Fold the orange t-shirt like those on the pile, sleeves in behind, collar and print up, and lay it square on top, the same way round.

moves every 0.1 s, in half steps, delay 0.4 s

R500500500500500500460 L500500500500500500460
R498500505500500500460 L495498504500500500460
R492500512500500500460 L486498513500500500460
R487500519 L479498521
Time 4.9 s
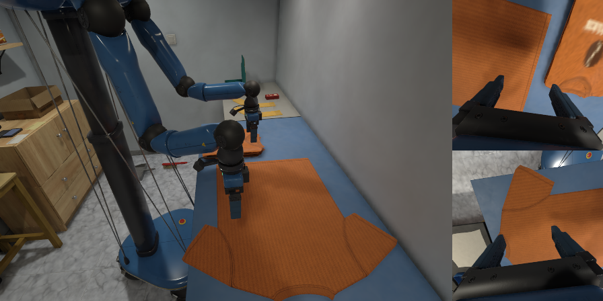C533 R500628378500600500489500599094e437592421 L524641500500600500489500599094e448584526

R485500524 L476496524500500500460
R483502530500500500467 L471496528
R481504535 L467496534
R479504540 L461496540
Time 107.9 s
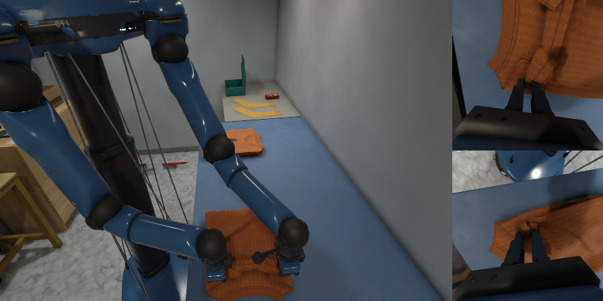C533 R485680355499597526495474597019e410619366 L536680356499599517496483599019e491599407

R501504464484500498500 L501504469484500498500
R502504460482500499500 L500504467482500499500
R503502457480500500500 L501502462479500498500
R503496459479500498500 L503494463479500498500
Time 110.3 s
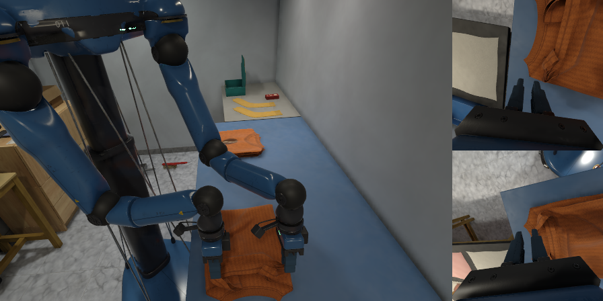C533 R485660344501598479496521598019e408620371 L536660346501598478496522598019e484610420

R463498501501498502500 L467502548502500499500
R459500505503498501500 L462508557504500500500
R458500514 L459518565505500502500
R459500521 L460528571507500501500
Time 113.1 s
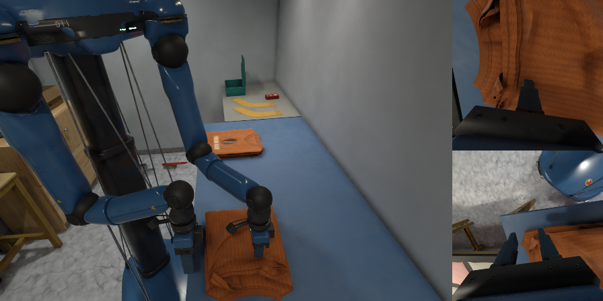C533 R466660351501598480495520598043e390623374 L519680368500600492495508600000e470620436

L500504467503500501500
L501504464
L502504462502500499500
L502504462
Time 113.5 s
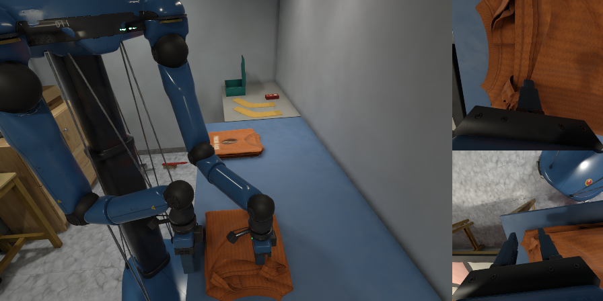C533 R466660351501598480495520598043e390623374 L519681362500600493495507600000e473617431

L502502462497500499500
L502502462496500500500
L502502460496500500500
L501502458496500500500
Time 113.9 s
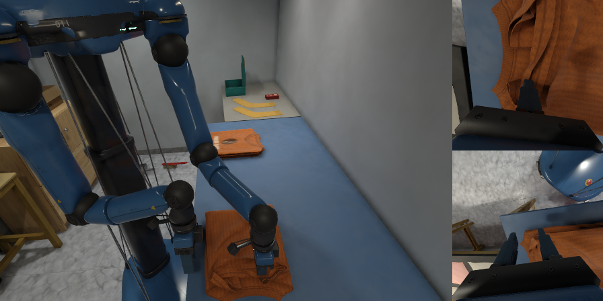C533 R466660351501598480495520598043e390623374 L519683353500600495495505600000e476614423

L499504459494500501500
L500502461493500499500
L502494466493500499500
L504486474491500500500
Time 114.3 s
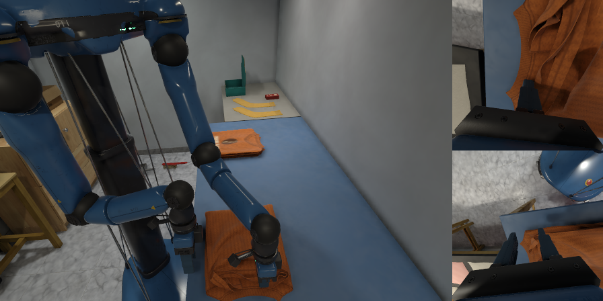C533 R466660351501598480495520598043e390623374 L520683346500600493495507600000e478611418

L503478483491500500500
L505470491493500499500
L507462497496500500500
L510458502496500500500
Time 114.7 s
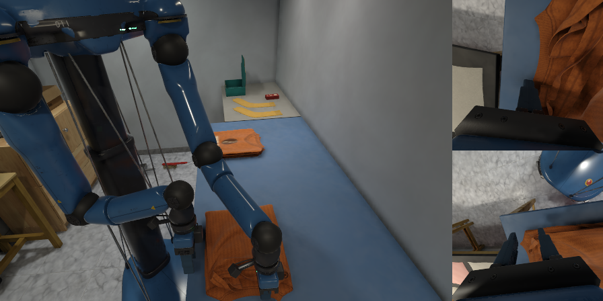C533 R466660350501598480495520598043e390623374 L520682337500599487495513599000e480607412

L511458504496500500500
L510460507496500500500
L508460507
L508462507498500501500
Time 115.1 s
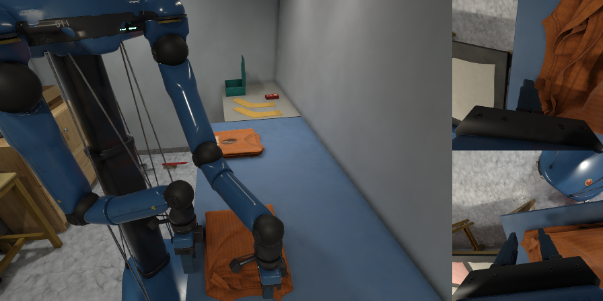C533 R466660351501598480495520598043e390623374 L522674336501598482495518598000e480609414

L508464507498500501500
L508468507497500499500
L504480505
hold
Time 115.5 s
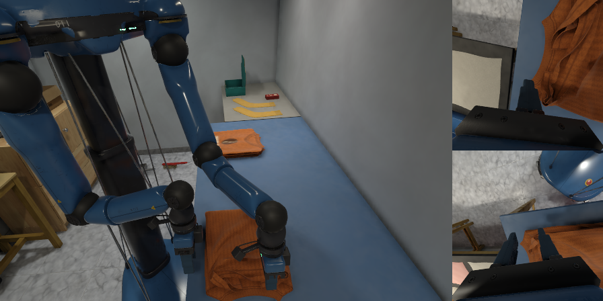C533 R466660351501598480495520598043e390623374 L523667337501598480495520598000e480610416

hold
hold
hold
B500499503
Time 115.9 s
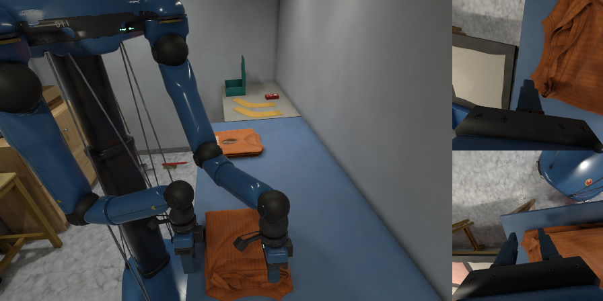C533 R466660351501598480495520598043e390623374 L525661338501598478495522598000e480610418

B499499509
B498498517
B497497524
B497495530
B496495536
B495494542
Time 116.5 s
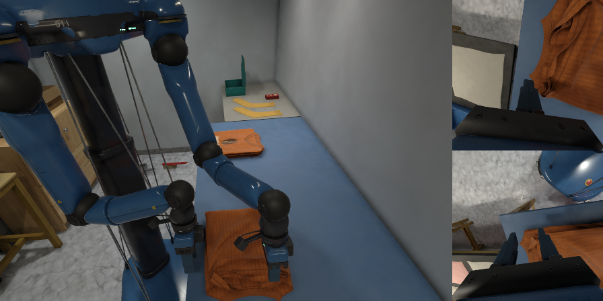C533 R467660351501598480494520598043e390623374 L525662340501598479494521597000e480610418

B495493548
B495492554
B494492559
B493491563
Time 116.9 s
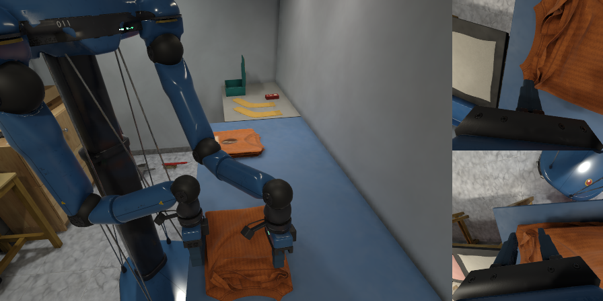C533 R472660358503598480484520597043e394623372 L531662353504598479484521596000e477610427

B493490568
B493489572
B492489576
B492489578
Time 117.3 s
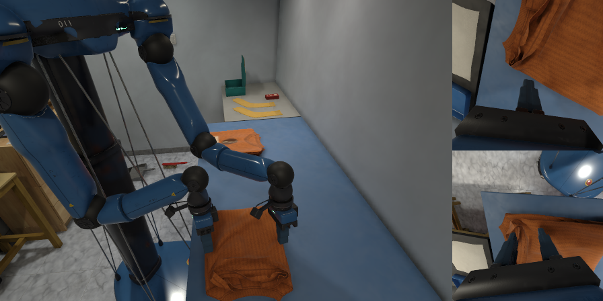C533 R479660369506598481467520592043e400623370 L539662374507598480468521592000e472610439

B492488580
B492488582
B491488583
B491488583
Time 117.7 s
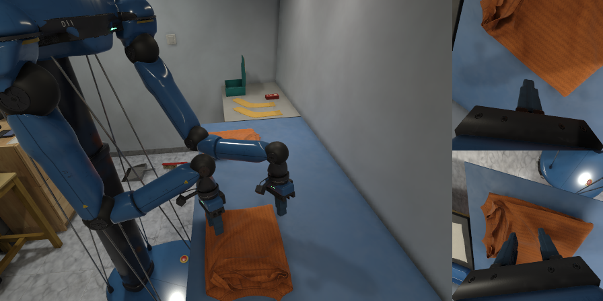C533 R485660386510598483448520583043e408623369 L542662404511598482448522583000e463610453

B491487584
B492488584
B492488582
B492488580
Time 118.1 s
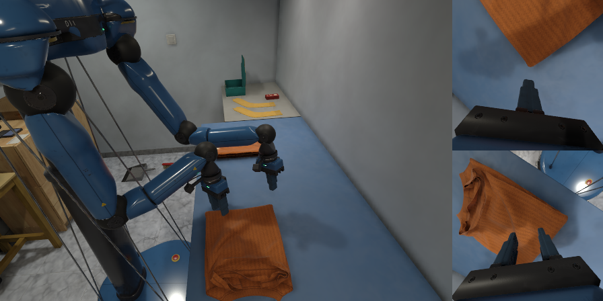C533 R487660406514598486429520567043e416623370 L538662437516598485429522567000e449610465

B492488578
B492489576
B492490571
B493491568
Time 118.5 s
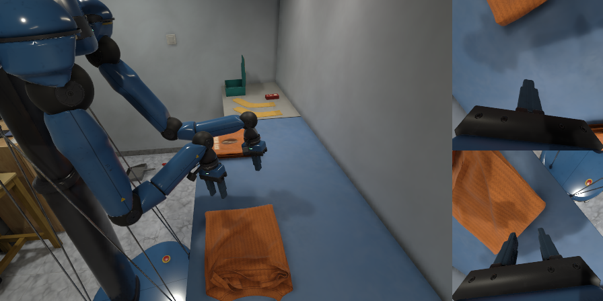C533 R484660426517598490414520547043e425623374 L525661469519598490415522547000e432610473

B494491564
R500500500 B494491559
B494492554
B495493548
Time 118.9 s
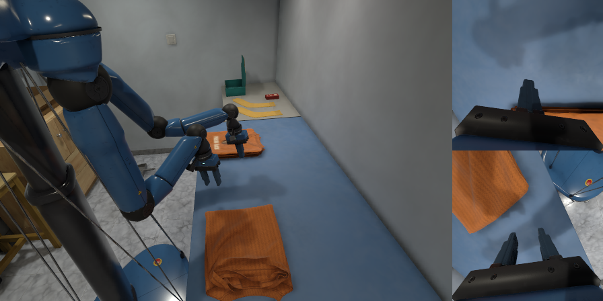C533 R478660441519598494406520529043e430623377 L510661491521598494407522529000e420610476

B496494542
B496495536
B496496530
B497497524
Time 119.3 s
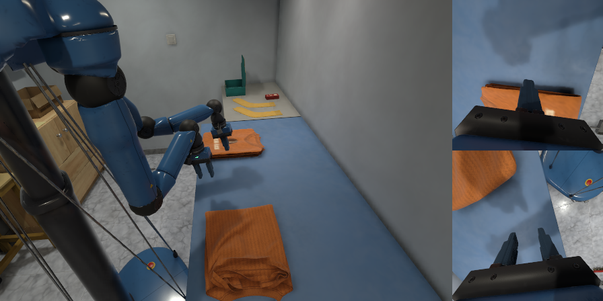C533 R470660453520598497403520511043e434623381 L492662508521598497403522512000e407610477

B499498517
B499498509
hold
hold
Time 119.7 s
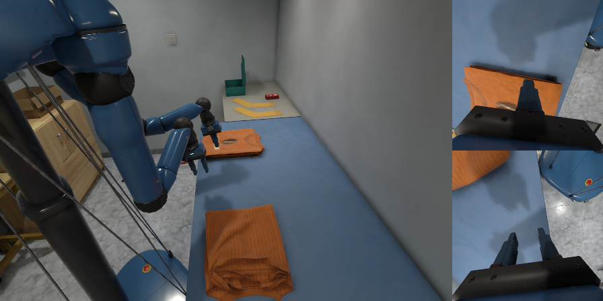C533 R464660460520598500402520500043e437623384 L480662517522598500402522500000e398610477

hold
hold
R505500498499504498519 L498498496499504498540
R515500493499508498500 L499498494499508498540
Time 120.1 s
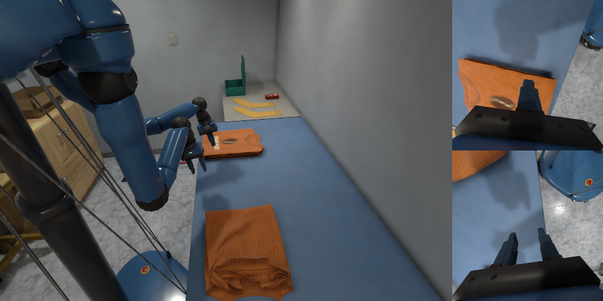C533 R463660461520598500402520497043e437623385 L476662519522598501402522497000e396610476

R518498492497510499500 L499500492497510499540
R518498492497510497500 L500498491497510497540
R518500492497510497500 L500498491497510497540
R520500491498512496500 L498498490497512497540
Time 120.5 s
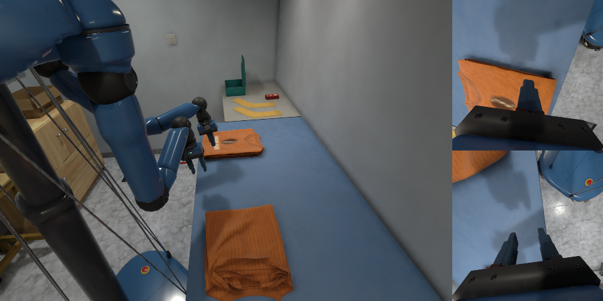C533 R463660461520598500402520498043e437623385 L476661519522598500402522498000e396610476

R525498491498512495500 L498498490497512497528
R526498489496512495500 L499498487498512496500
R527498488497514497500 L500498485498514495500
R532498488496518495500 L499498483496516495500
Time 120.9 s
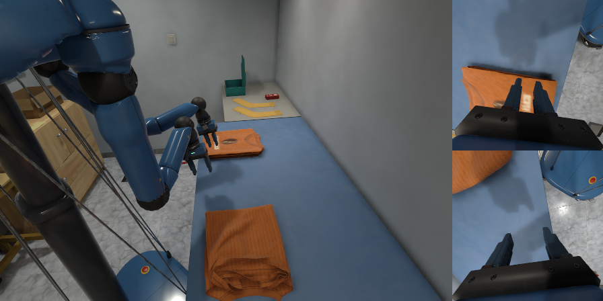C533 R467660459522598496403522505062e438623386 L476661517524597497403524505034e395611476

R535500486496518495500 L498498481496518495500
R539500485496518495500 L499498478496520495500
R543500483495520494500 L499498474494520496500
R546500481495522494500 L500498467493522494500
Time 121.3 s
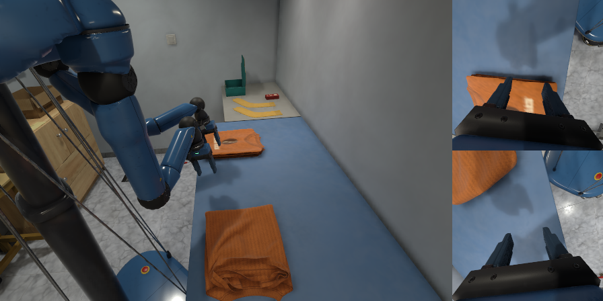C533 R474660457524597491405525516062e439623388 L476661514526596491405527516062e393612475

R550500480495524494500 L500498461495524494500
R554500478492524493500 L500498456495524494500
R560502477492526493500 L501498449492526493500
R564502478493530490500 L501500443492530493500
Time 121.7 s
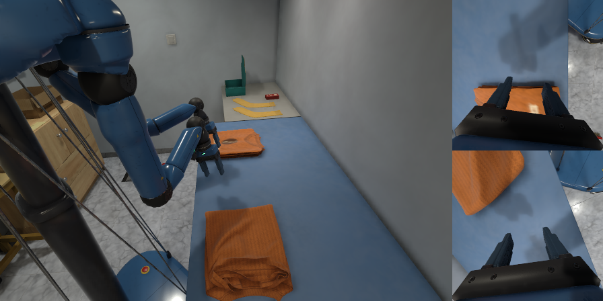C533 R481660454526595485408529527062e440623389 L475660510527595485409531527062e393612475

R566502477491530491500 L502500436492532493500
R565504475492530493500 L502500431492530493500
R564504478493530490500 L502502427492530493500
R563504478493530490500 L503504424492532493500
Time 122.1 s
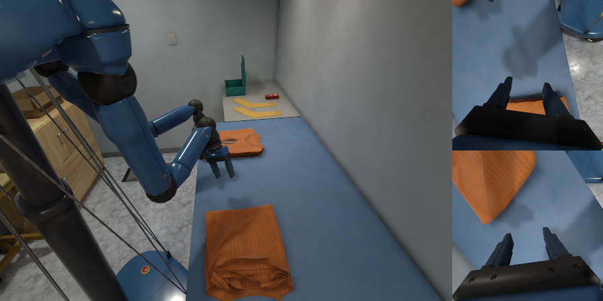C533 R493660449527593475416535542062e443622393 L475660500529593475417537542062e391614473

R558504478491530491500 L503504424492530493500
R553506481492530493500 L503504424492530493500
R545506484494530492500 L502504427492530493500
R538504487494528492500 L501506429492528493500
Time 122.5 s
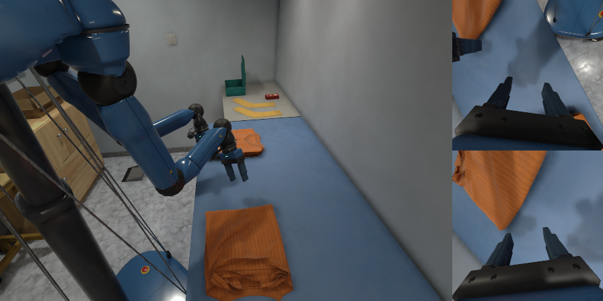C533 R510662443525589462433544560062e451620400 L476661483526589462433545560062e390615468

R531504491492526493500 L503506433492526493500
R525504491492526493500 L504506435492526493500
R519504494494524492500 L503506439493524494500
R516506493495522494500 L501506445495522494500
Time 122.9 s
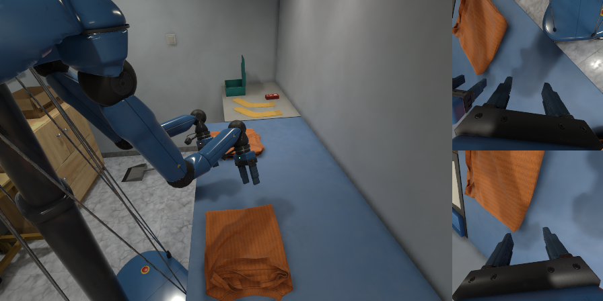C533 R520663439521586453449550569062e457617405 L476662468522586453449551569062e390616465

R513504494496520495500 L501506449495522494500
R509504496496518495500 L501506453496520495500
R508504499498518495500 L503504457496518495500
R507502497498516495500 L502504462496516495500
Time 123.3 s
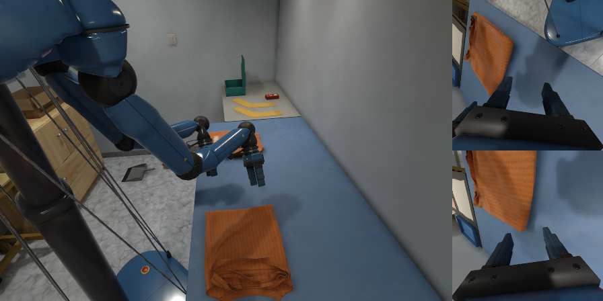C533 R526664437515582444468558575062e465613411 L477663453515582444468557575062e392616461

R505502498496514495500 L503504463496514495500
R504504498496514495500 L502504466497514497500
R504502498497512497500 L501504469497512497500
R504502498498512496500 L500504471497512497500
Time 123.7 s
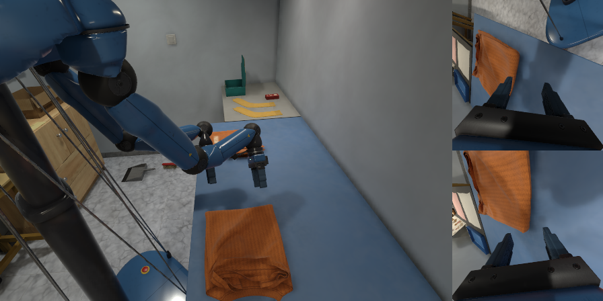C533 R528665436509579440481561577062e469610414 L477665442510579440482561577062e394615459

R504502498498512496500 L501504473497512497500
R502502499497510499500 L501502478497510497500
L501502487
hold
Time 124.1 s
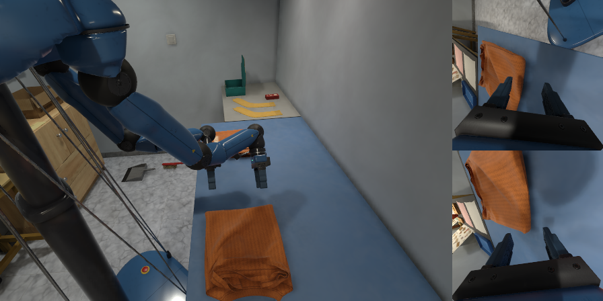C533 R529666436505577437491564577062e472608416 L478666435505577437491563577062e396614458

hold
hold
R500506496499500498500 L499506494
R501512488 L501512488
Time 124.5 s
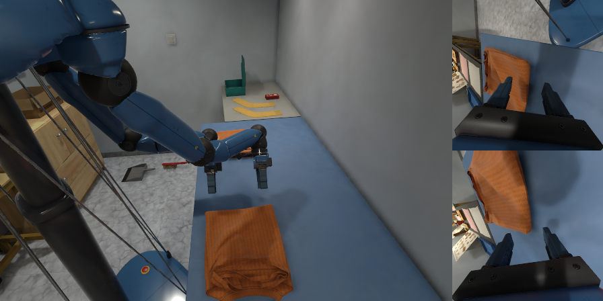C533 R530666436503576435496565576062e474606417 L478667431503576435496565576062e398613457

R502516486497500499500 L502516486497500499500
R502518484 L502518484
R501522482497500499500 L503520481497500499500
R500524480496500500500 L501524478496500500500
R501524478496500500500 L502524475496500500500
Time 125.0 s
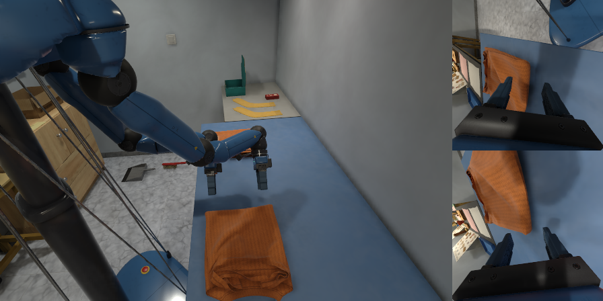C533 R530668434503576435496565576062e473607417 L478668430503576435496565576062e398613457

R503524477497500499500 L502524475
R502522475 L502522475
R499518474 L501518473
R499514474 L501512473
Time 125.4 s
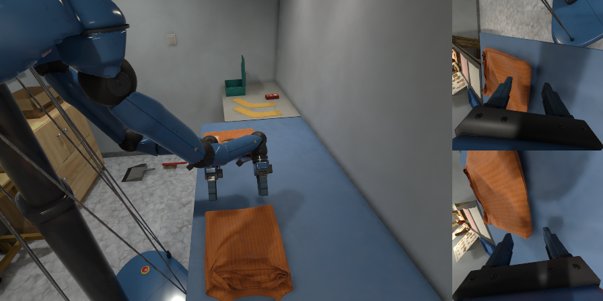C533 R530673431503574433497567574062e474607416 L478673426503574433497567574062e399613456

R501508473 L499508474
R502504475 L500504476
R501502478 L501504478
R500500480 L502500479
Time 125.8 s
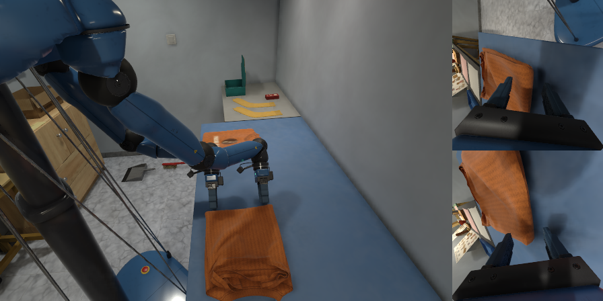C533 R530678425503573432497568573062e473609412 L479678420503574432497568574062e401612454

R501500482 L501500482
R501500487 L502498486
R501500488 L501498488
hold
